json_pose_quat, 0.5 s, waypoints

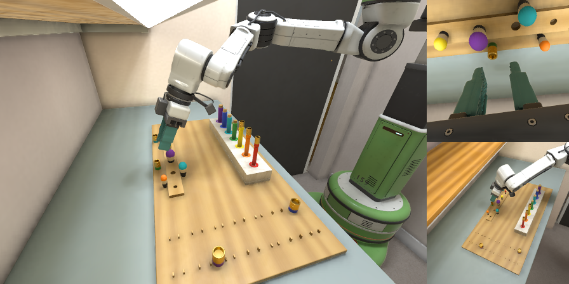R 1033 59 1025, 40 0 -92, -7 100 -3, 33. Camera 1030 531 1293, -24 -83 -51, -96 28 1
{"arm": {"position": [1.033, 0.059, 1.025], "rotation": [0.203, -0.038, 0.978, -0.008], "gripper": 0.033}}

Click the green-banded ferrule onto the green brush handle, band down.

{"arm": {"position": [1.063, 0.051, 0.984], "rotation": [0.242, 0.001, 0.970, 0.000], "gripper": 0.032}}
